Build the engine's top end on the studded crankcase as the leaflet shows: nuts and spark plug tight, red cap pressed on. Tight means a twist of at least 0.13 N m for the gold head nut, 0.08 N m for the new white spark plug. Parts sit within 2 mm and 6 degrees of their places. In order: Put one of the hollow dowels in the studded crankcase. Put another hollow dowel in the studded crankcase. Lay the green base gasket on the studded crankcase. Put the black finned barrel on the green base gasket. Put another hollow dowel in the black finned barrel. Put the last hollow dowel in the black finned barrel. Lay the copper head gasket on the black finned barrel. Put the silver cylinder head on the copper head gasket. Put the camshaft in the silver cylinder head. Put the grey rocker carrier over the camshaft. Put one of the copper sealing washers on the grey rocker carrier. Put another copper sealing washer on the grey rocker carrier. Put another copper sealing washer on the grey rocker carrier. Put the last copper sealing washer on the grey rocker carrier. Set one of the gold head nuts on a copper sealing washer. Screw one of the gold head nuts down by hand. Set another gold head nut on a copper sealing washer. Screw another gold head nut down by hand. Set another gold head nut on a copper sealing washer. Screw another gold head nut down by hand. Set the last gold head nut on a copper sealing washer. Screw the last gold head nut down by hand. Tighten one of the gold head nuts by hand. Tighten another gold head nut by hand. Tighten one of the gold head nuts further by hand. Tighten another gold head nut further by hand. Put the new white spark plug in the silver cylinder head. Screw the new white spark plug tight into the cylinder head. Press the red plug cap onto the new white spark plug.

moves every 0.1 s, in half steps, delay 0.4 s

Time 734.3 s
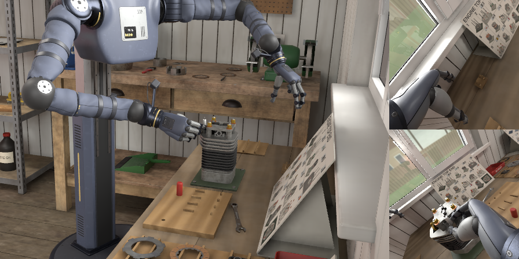C517 R514618622583534545548499412001t513535624i521558626m506544564r491541558l479540552e396585582 L588605671499600500426499568094t515508624i524399625m506399625r490459566l479461560e554531763

R497504506501530501500t512521492r500501499e496552567
R497504506501530501500
R499504504501530501500t513521491i499477489r500501499
R499504504500530500500
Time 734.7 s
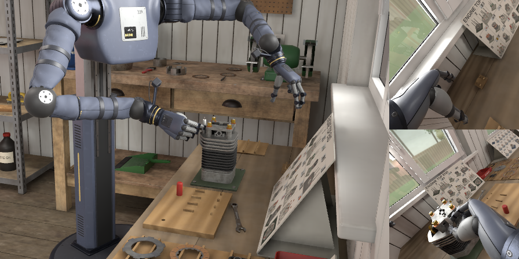C517 R514618622590534528530499405001t513536623i521558626m506545563r490542556l478541551e395595593 L588605671499600500426499568094t515508624i524399625m506399625r490459566l479461560e554531763

R497506506500532500500
R497508506501532501500i501478490
R497508506501532501500
R499506504501532501500
